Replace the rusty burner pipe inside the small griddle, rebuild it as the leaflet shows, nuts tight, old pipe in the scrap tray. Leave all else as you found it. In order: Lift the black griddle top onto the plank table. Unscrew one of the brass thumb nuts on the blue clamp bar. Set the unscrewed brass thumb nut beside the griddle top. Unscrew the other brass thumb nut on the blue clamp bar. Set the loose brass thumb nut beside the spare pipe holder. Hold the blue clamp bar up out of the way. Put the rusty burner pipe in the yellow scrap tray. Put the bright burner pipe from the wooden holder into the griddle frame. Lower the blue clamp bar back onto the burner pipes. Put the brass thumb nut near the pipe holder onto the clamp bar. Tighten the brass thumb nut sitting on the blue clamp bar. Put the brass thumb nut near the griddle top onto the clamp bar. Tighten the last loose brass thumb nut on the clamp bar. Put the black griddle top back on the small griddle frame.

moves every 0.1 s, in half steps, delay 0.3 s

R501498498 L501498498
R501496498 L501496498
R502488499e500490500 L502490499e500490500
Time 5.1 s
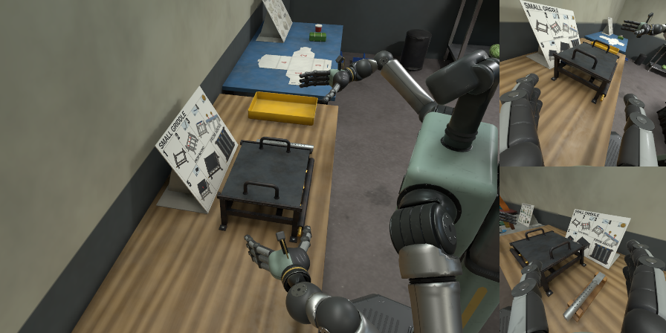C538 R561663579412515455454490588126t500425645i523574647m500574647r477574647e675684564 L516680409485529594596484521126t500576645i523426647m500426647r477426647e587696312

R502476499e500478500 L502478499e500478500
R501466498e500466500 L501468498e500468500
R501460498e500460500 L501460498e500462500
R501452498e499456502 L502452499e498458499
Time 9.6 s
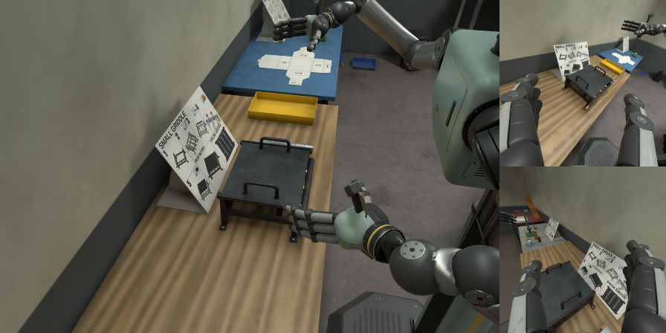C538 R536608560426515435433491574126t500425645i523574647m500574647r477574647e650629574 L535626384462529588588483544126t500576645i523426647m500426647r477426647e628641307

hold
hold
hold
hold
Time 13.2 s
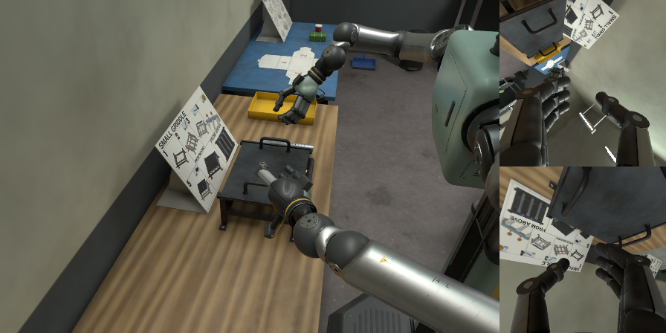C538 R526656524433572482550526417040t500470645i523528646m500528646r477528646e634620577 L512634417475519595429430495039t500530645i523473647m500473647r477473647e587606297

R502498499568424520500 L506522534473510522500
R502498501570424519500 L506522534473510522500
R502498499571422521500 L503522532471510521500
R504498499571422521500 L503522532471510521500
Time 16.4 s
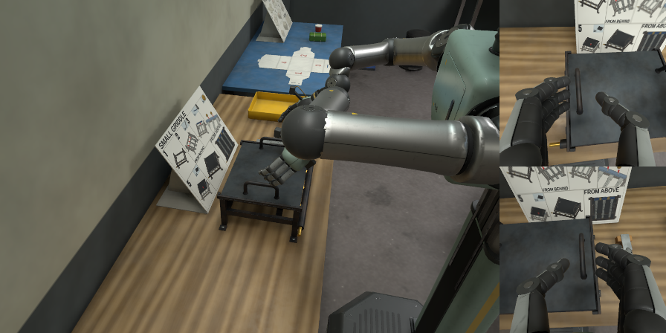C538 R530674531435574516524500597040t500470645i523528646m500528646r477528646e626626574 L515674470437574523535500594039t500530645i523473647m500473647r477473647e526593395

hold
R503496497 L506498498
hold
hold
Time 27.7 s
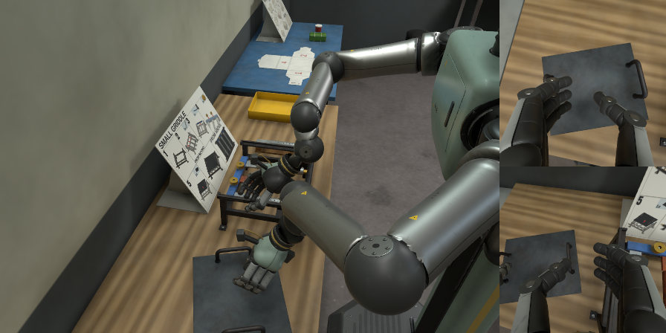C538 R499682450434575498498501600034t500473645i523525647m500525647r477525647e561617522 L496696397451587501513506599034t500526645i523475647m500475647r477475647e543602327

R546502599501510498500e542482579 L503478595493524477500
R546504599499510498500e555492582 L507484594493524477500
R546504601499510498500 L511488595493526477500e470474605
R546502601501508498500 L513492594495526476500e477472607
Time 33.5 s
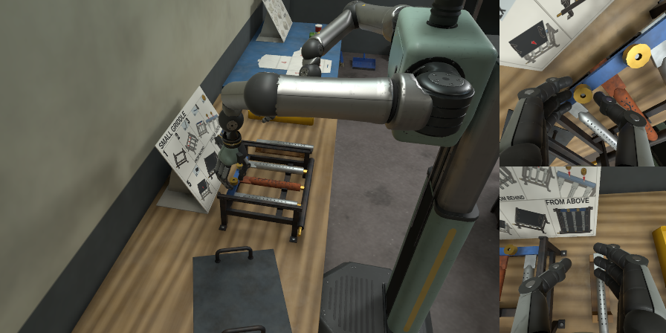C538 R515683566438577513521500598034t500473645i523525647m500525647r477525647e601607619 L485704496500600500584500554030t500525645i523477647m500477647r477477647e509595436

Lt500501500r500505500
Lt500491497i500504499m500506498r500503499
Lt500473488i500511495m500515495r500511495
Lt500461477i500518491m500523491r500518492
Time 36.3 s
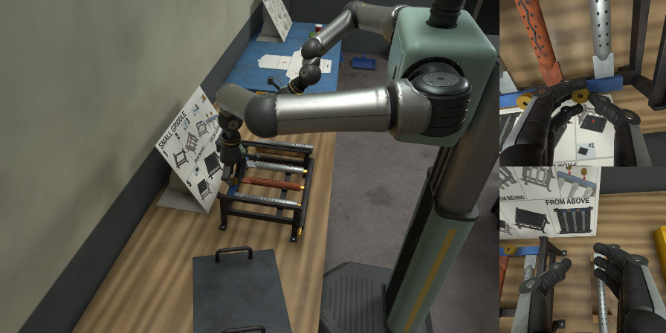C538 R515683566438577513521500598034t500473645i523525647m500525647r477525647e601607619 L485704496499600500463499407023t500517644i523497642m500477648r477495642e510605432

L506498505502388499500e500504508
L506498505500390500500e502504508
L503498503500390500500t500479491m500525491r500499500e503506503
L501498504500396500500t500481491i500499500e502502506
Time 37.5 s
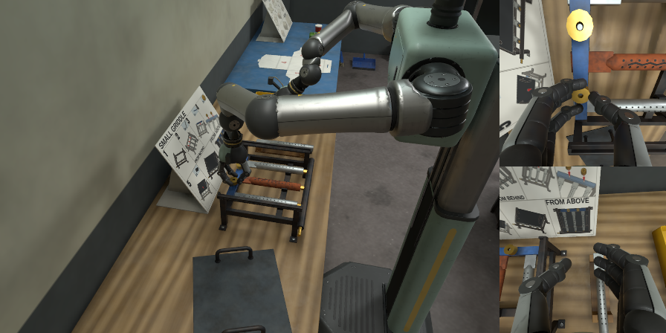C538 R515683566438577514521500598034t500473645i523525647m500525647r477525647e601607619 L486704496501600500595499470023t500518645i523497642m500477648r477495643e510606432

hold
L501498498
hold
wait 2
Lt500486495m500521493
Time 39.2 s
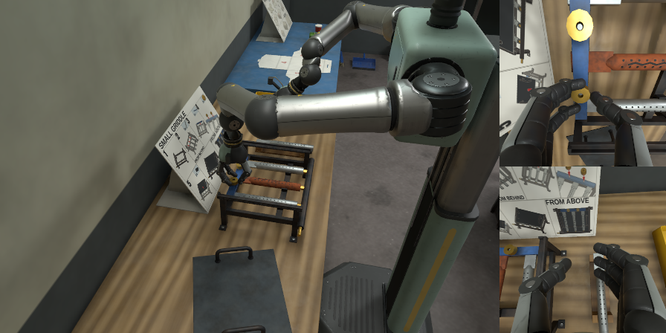C538 R515683566438577514521500598034t500473645i523525647m500525647r477525647e601607619 L486704496500600500595500470032t500522645i523491643m500472648r477488644e510606431

Li500501500m500504500r500497501
L502498499500530500500m500504500
L501500502500574500500i500502500
L501498502500602500500r500499500
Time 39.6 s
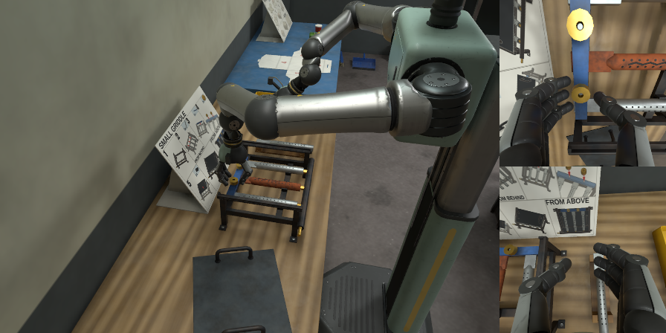C538 R515683566438577513521500598034t500473645i523525647m500525647r477525647e601607619 L486704496500600500595500470037t500526645i523473646m500472646r477477646e510606431

L500498500500608500500e499468519
L501498498500610500500
L501498498500612500500
L501498498502610499500
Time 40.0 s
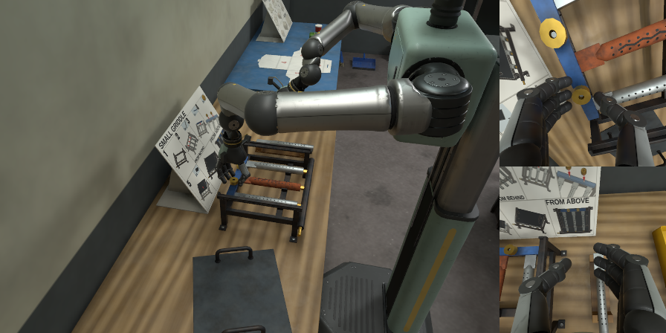C538 R515683566438577513521500598034t500473645i523525647m500525647r477525647e601607619 L486704496500600500572500431034t500526645i523475646m500475646r477476647e510603433

L501498498502610499500
L501500496500610500500e502468520
L501500498500610500500
L501498498500608500500
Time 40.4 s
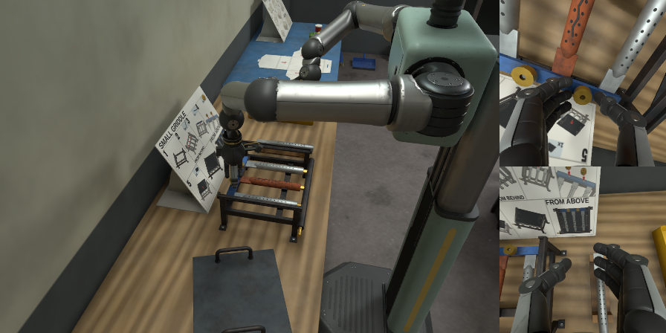C538 R515683566438577514521500598034t500473645i523525647m500525647r477525647e601607619 L485704496500600500487500401033t500526645i523476646m500475646r477475647e509595436

L503498497500610500500e504488513
L501498498500610500500e502500508
L501498498500610500500e501506504
L501498498500610500500e502502506
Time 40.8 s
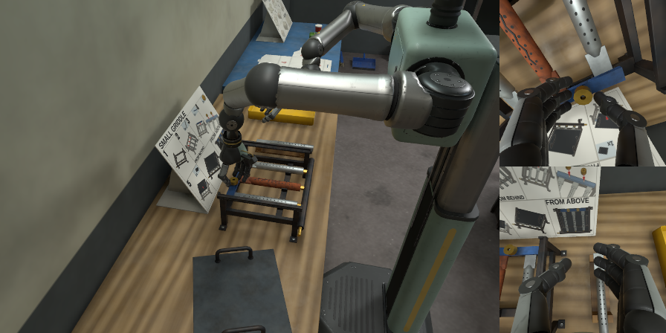C538 R515683566438577513521500598034t500473645i523525647m500525647r477525647e601607619 L485704496500600500418500443033t500526645i523476646m500475646r477475647e510589439

L501498498500612500500e502502506
L503498497502610499500e500502500
L503498497502610499500e502504501
L501500498500610500500e502504508
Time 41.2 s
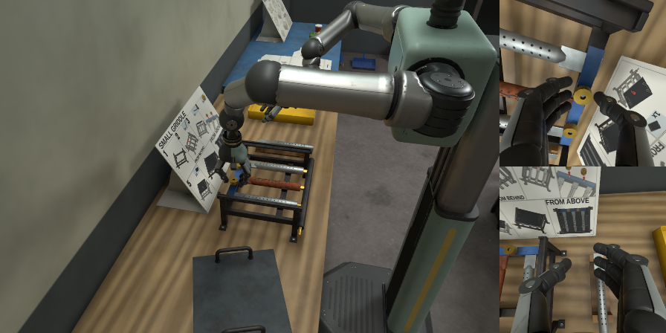C538 R515683566438577514521500598034t500473645i523525647m500525647r477525647e601607619 L485704496500600500403500523033t500526645i523476646m500475646r477475647e510589439

L501500498500610500500e502506506
L500496500500610500500e499500504
L503500497500610500500e502502508
L501498498500610500500e502502508
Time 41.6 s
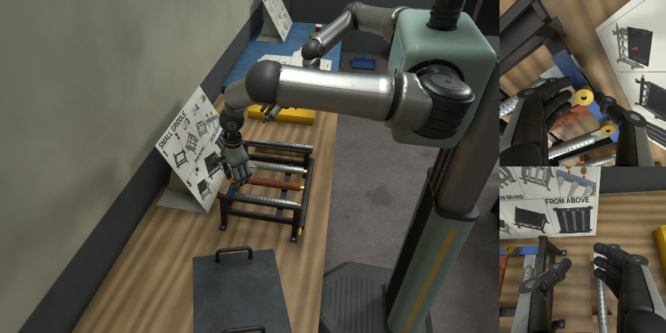C538 R515683566438577514521500598034t500473645i523525647m500525647r477525647e601607619 L485704496500600500451500587033t500526645i523476646m500475646r477475647e510589439

L501498498500610500500e498504501
L501498498502610499500e501502502
L501500498502610499500e502498506
L503500497500582500500
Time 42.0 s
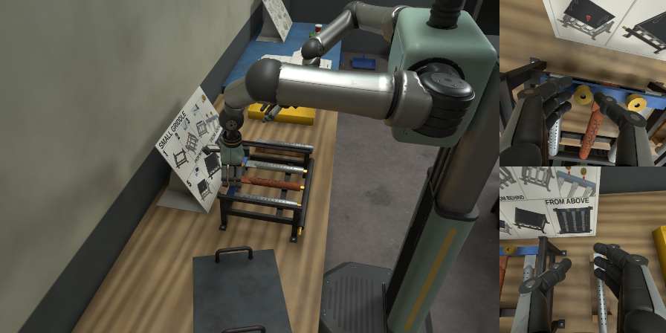C538 R515683566438577513521500598034t500473645i523525647m500525647r477525647e601607619 L485704496500600500532500595033t500526645i523476646m500475646r477475647e510589439

L503498497500536500500
L501496498500508500500
hold
Li500499500
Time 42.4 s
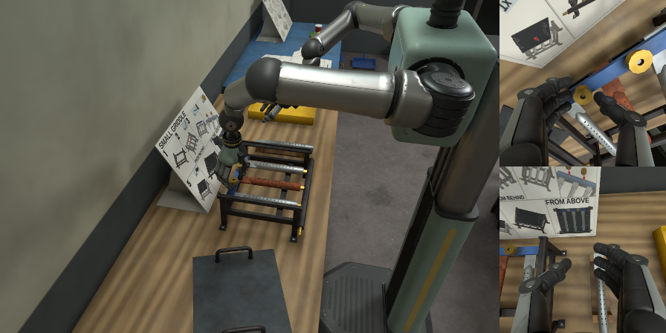C538 R515683566438577513521500598034t500473645i523525647m500525647r477525647e601607619 L485704497500600500584500555033t500526645i523476646m500475646r477475647e510587440

Lt500497500i500503500m500503500r500504500
Lt500495500i500504500m500505500r500505500
Lr500505500
Lt500495500i500504500m500505500r500505500
Lt500499500i500499500m500501500r500501500
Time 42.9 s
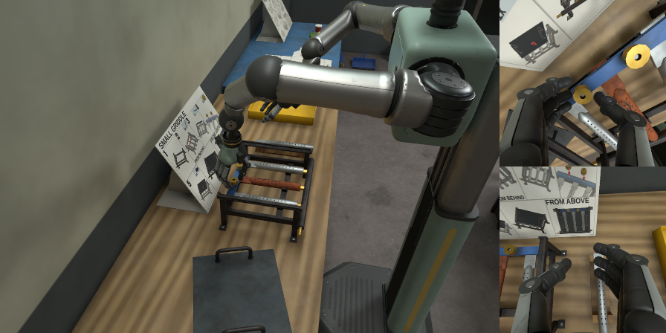C538 R515683566438577514521500598034t500473645i523525647m500525647r477525647e601607619 L485704496500600500584500554031t500525645i523477646m500477646r477477647e510587440

Lt500483493i500508498m500509497r500508497
Lt500468483i500516494m500518493r500516493
Lt500462477i500519492m500523491r500519492
L499498496500470500500t500467481i500512495r500512495
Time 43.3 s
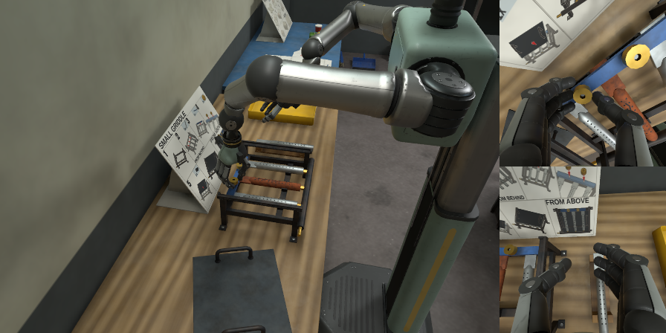C538 R515683566438577513521500598034t500473645i523525647m500525647r477525647e601607619 L485704496500600500584500554025t500522645i523481646m500479647r477483646e510587440

L496496493501426502500t500471484i500506499m500528490r500505499
L493496492501398502500t500477489i500499502m500525492r500499502
L495498491500390500500t500482492i500496503m500522493r500496503
L497498488500386500500t500486495i500494503m500519495r500494503
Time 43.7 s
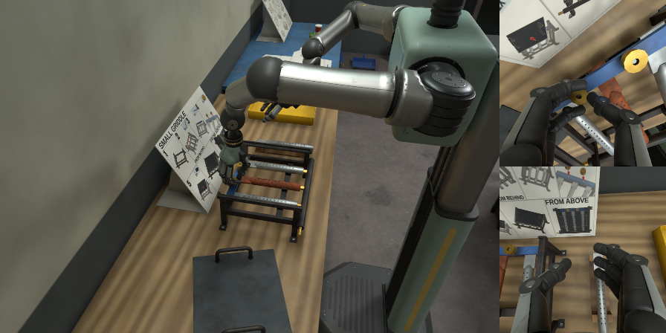C538 R516683566438577513521500598034t500473645i523525647m500525647r477525647e601607619 L486704498500600500568500573022t500515642i523498640m500475647r477500639e510590439

L499498488500386500500t500490496i500494502m500517495r500493502
L501498489500388500500t500493497i500493502m500514496r500493502
L501500489500388500500t500495498i500493502m500511497r500493502
L502500493500388500500t500494498i500494502m500512496r500495502
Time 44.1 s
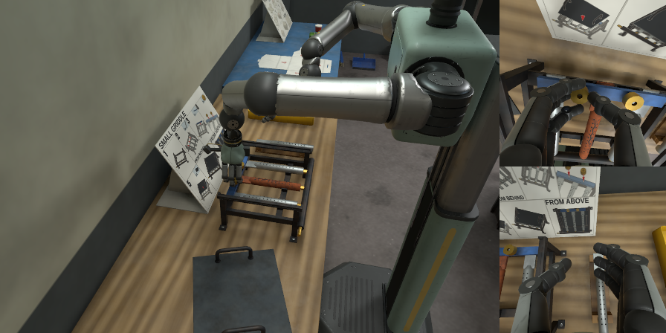C538 R515683566438577513521500598034t500473645i523525647m500525647r477525647e601607619 L485704498500600501503499600023t500517644i523494642m500476647r477495642e509595436

L504498493499388498500t500488496i500499501m500514496r500499501
L505500494499388498500t500482493i500504499m500516495r500504499
L503500495498388501500t500480492i500505498m500516495r500506498e502518508
L505500494498388501500i500504498e503506503
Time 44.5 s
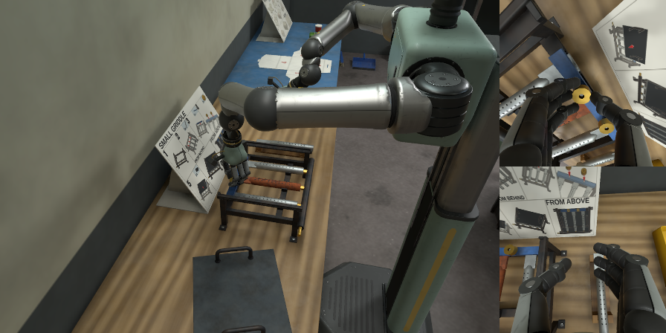C538 R515683566438577513521500598034t500473645i523525647m500525647r477525647e601607619 L485704497499600501428499569024t500520644i523487645m500478647r477488645e509602433

L507500494500388500500t500483494i500501500r500501500e500500506
L507500496499388498500t500486495i500499501m500514496r500498501e503502503
L508500498499388498500t500489496i500497501m500513496r500497501e502502508
L508500498500388500500t500491497i500497501m500511497r500496501e502500506
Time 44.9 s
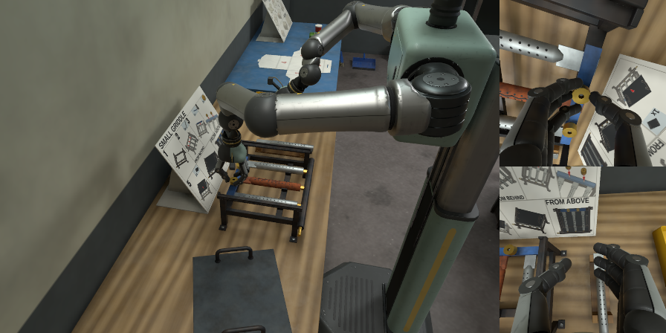C538 R515683566438577513521500598034t500473645i523525647m500525647r477525647e601607619 L485704497499600500402499483023t500519644i523491643m500478647r477493643e510605433

L508500498500390500500t500493498i500496501r500496501e501504504
L508500500500390500500t500494498m500510497e502502506
L506500500500388500500t500493498m500512497e502506506
L506500500502388499500t500491497m500512496e501504502
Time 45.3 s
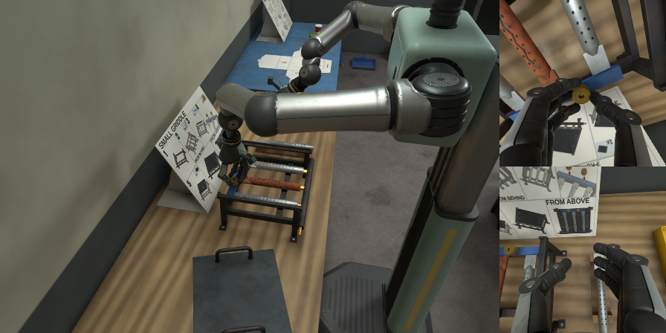C538 R515683566438577513521500598034t500473645i523525647m500525647r477525647e601607619 L485704496500600500446499416024t500519645i523488644m500478647r477489644e510605433

L506500500502388499500t500489496i500501500m500513496r500501500e501504502
L504500501500390500500t500488496i500502500r500502500e503502503
L504500501500388500500e502500506
L504500501500388500500m500514496e502502501
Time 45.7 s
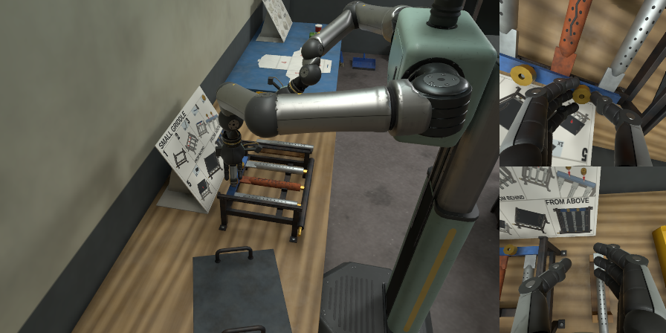C538 R515683566438577514521500598034t500473645i523525647m500525647r477525647e601607619 L485704496500600500526500403024t500520645i523487645m500478647r477488645e510605432

L504498501500390500500t500489497m500512497
L502498501500418500500t500491497i500499500m500511497r500499500
L502500499501462502500t500493498i500498501m500511497r500498501
Lt500495499i500497501m500510497r500497501
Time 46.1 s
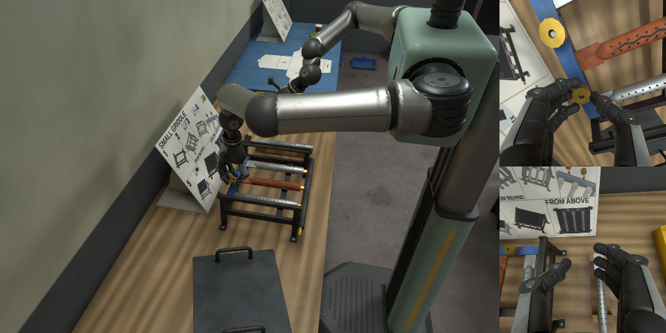C538 R516683566438577514521500598034t500473645i523525647m500525647r477525647e601607619 L486704496500600500584499446024t500519645i523488645m500478647r477489645e510605433

Lt500497499i500497501m500509497r500497501
Lt500497499m500508497
Lt500498499i500499500m500504499r500499500
Lt500499500i500501500m500500501r500501500
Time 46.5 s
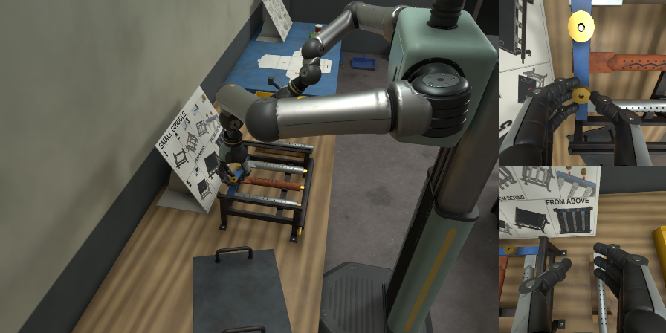C538 R515683566438577514521500598034t500473645i523525647m500525647r477525647e601607619 L486703496500600500596500470025t500520645i523486646m500478647r477487645e510608432

Lt500499500m500499501
Lt500500499i500500499m500499500r500500499
Lt500501500i500499500m500499500r500499500
Lt500502500i500498500m500498500r500498500
Lt500505500i500494501m500495500r500494501
Lt500506500i500492501m500497499r500491501
Lt500504500i500493501m500500499r500491501
Lt500501500i500495501m500502499
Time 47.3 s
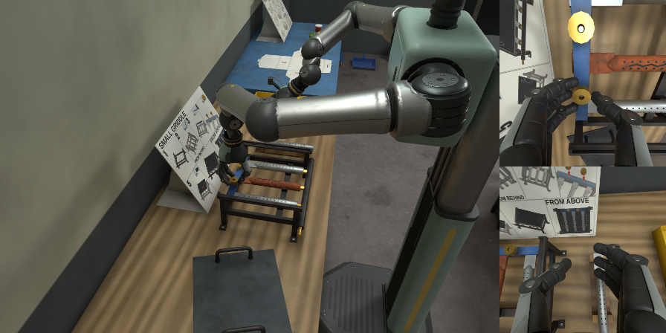C538 R515683566438577514521500598034t500473645i523525647m500525647r477525647e601607619 L486704496500600500595500470030t500522645i523485645m500475648r477486645e510608432

Lm500502499
hold
L501498498500528500500i500499500m500501500
L501498498500574500500e498478509
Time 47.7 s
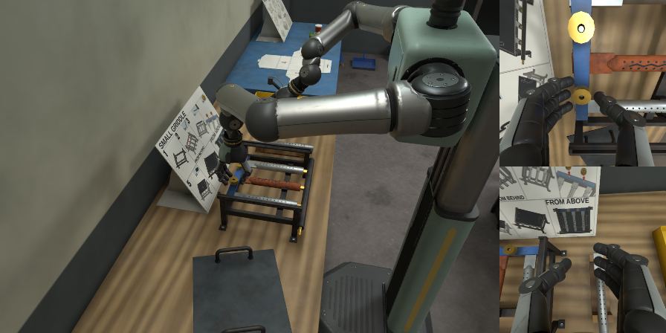C538 R515683566438577514521500598034t500473645i523525647m500525647r477525647e601607619 L486704496500600500595500470035t500527645i523477647m500474647r477477646e510608432

L502498499502602499500e495456518
L501498498500608500500
L501498496500610500500e497464520
L501498496499610498500
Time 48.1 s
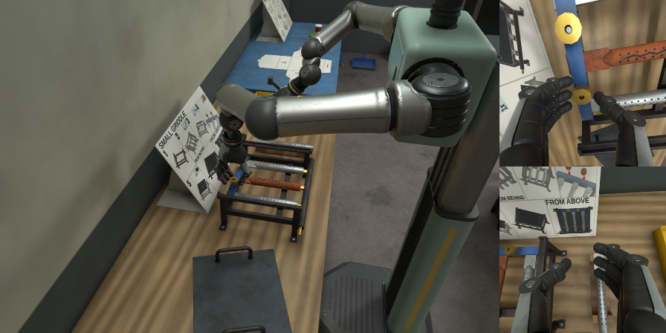C538 R515683566438577513521500598034t500473645i523525647m500525647r477525647e601607619 L485704496500600500579500438034t500526645i523476647m500475647r477476646e509603433

L501498498499610498500
L501500498500610500500
L501498498502608499500
L501496498502610499500
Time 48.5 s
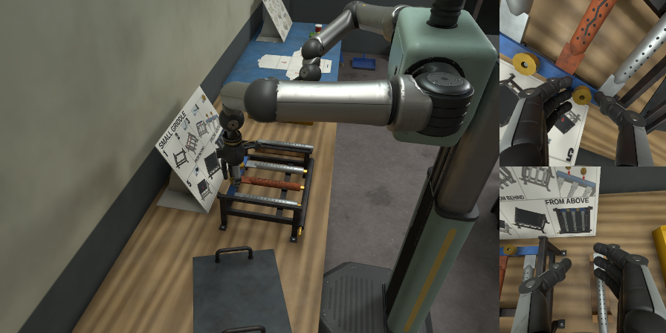C538 R515683566438577514521500598034t500473645i523525647m500525647r477525647e601607619 L485704496500600500518500402034t500526645i523476647m500475647r477476646e509597436

L501498498500610500500
L501498498500610500500e504488515
L501498498500608500500e502500508
L503500497500608500500e498502501
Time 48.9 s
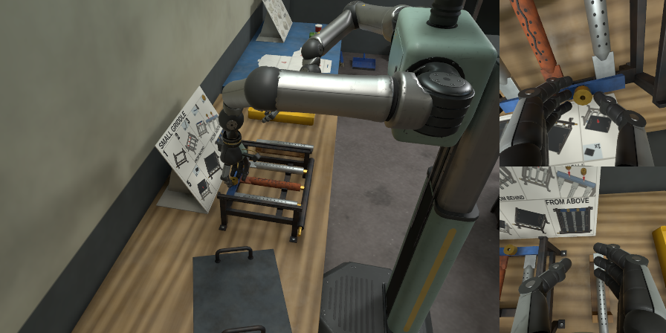C538 R515683566438577514521500598034t500473645i523525647m500525647r477525647e601607619 L485704496500600500439500421034t500526645i523476647m500475647r477476646e510591438

L501500498502610499500e501502504
L501500498500610500500e498506501
L501496498500610500500e502502506
L503498497500610500500e501502504
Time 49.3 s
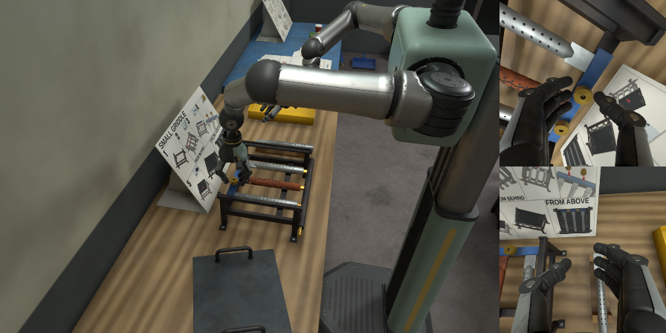C538 R515683566438577513521500598034t500473645i523525647m500525647r477525647e601607619 L485704496500600500400500502034t500526645i523476647m500475647r477476646e510589439

L501498498500610500500e501508502
L501500498502610499500e500506500
L501500498502612499500e501500504
L501498498500610500500e503500510
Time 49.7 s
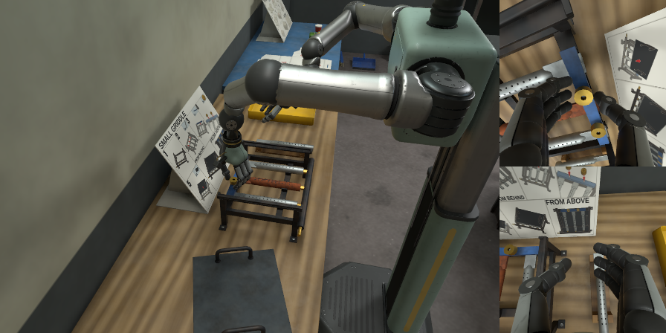C538 R515683566438577514521500598034t500473645i523525647m500525647r477525647e601607619 L485704496500600500427500568034t500526645i523476647m500475647r477476646e510589439

L504498499500610500500e503500510
L503498497500610500500e502502506
L501498498500612500500e502504506
L501498498502610499500
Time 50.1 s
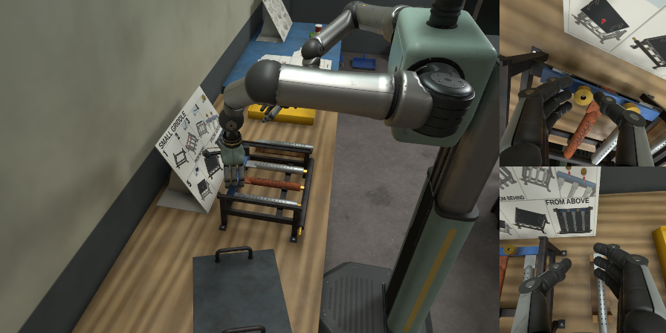C538 R515683566438577514521500598034t500473645i523525647m500525647r477525647e601607619 L485704496500600500511500599034t500526645i523476647m500475647r477476646e510589440

L501500498502580499500
L501498498500536500500
L501498498500508500500
hold
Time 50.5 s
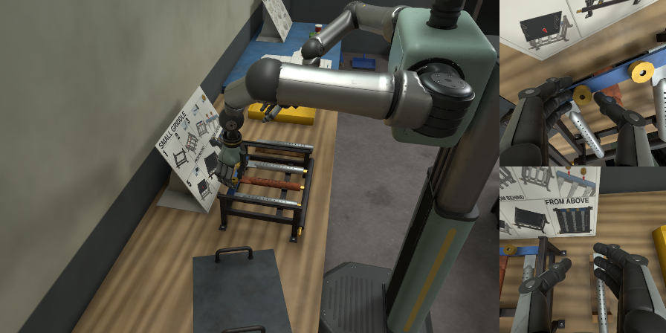C538 R515683566438577514521500598034t500473645i523525647m500525647r477525647e601607619 L485704497500600500580500561034t500526645i523476647m500475647r477476646e511587441

Lt500499500i500501500m500501500
Lt500495500i500504500m500504500r500504500
Lt500494500i500506500m500505500r500505500
Lt500494500m500505500
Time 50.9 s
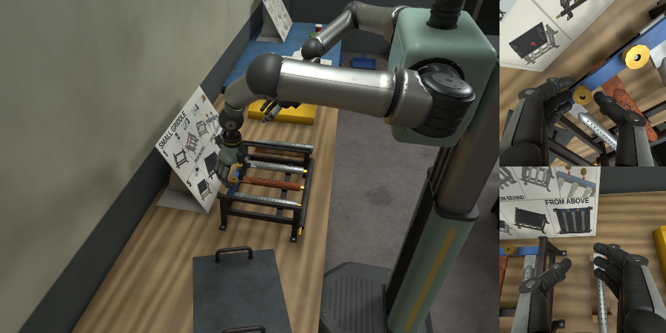C538 R515683566438577513521500598034t500473645i523525647m500525647r477525647e601607619 L485704497500600500584500554033t500526645i523476647m500475647r477476646e511586441

Lt500498499i500501500m500501500r500499500
Lt500482493i500508497m500510497r500507498
Lt500469484i500515494m500518493r500515494
L501498496500472500500t500466481i500516493m500521492r500517493
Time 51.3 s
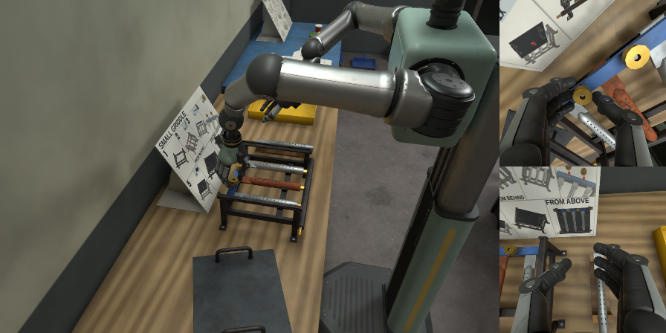C538 R515683566438577513521500598034t500473645i523525647m500525647r477525647e601607619 L485704497500600500584500554027t500523646i523481647m500478647r477480646e511586441

L498498494501426502500t500469484i500511496m500523492r500512496
L496498493501396502500t500476488i500504500r500504500
L495496491500388500500t500481491i500499501m500520494r500498502
L497496488500388500500t500486494i500496502m500518495r500494503
